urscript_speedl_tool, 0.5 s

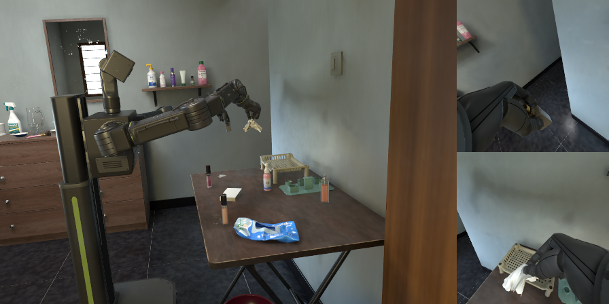R 92 201 1546, -9 83 55, 99 0 17, 0, tips 14 33 106, 14 45 106, 5 36 58, -8 35 51, -18 34 46. L -20 296 2089, 29 96 -3, -12 0 -99, 14, tips 12 -24 104, 19 -51 105, 5 -51 105, -9 -36 47, -18 -35 43. Base. Camera 1252, -1 22 98, 100 6 0

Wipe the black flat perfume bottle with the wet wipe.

speedl(in_tool([-0.034, -0.012, -0.027, -0.33, 0.03, -0.21]), a=5) # right
rq_move(255) # right
set_thumb([0.000, 0.000, 0.000]) # right
set_index([0.000, 0.000, 0.000]) # right
set_middle([0.000, 0.000, 0.000]) # right
set_ring([0.000, 0.000, 0.000]) # right
set_little([0.000, 0.000, 0.000]) # right
speedl(in_tool([0.071, 0.157, 0.046, -0.40, 0.29, 0.18]), a=5) # left
rq_move(255) # left
set_thumb([0.000, 0.000, 0.000]) # left
set_index([0.000, 0.000, 0.000]) # left
set_middle([0.001, 0.001, -0.002]) # left
set_ring([0.000, 0.000, 0.000]) # left
set_little([0.000, 0.000, 0.000]) # left
set_base([0.000, 0.000, 0.000])
